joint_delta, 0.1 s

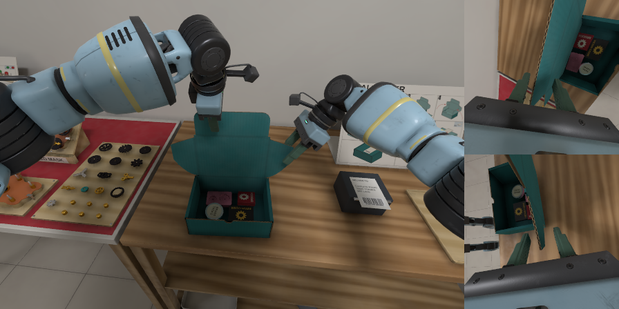R joints 106 12 -76 36 108 -85 -72, 658 -94 973, -9 52 -85, 99 9 -5, 45. L joints 118 20 -81 78 71 -89 -30, 645 101 1083, 42 2 -91, -91 -5 -42, 44. Torso joints 442. Base. Head 6 40. Camera 179 9 1363, 76 8 -64, 11 -99 0

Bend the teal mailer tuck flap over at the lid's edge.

R501497500495500499499497 L493526495573473504546479 B500500500
